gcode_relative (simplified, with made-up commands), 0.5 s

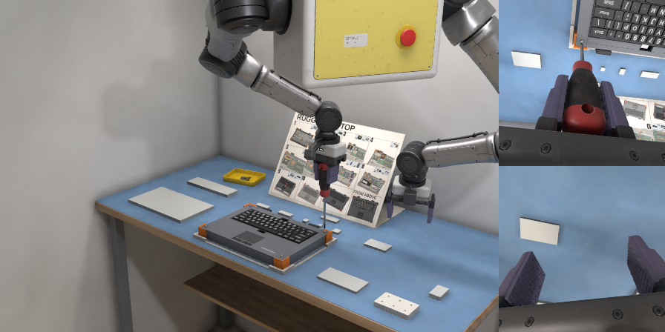R 172 -281 120, 14 -11 -98, -62 -79 0, 94. L 302 -88 207, 0 0 -100, 89 46 0, 31. Base. Camera -1161 608 829, 89 -29 -34, -31 -95 -1

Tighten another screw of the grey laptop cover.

T2 G91 G1 X-1.4 Y-2.2 Z3.5 A-0.4 B0.1 C64.2 S22.2
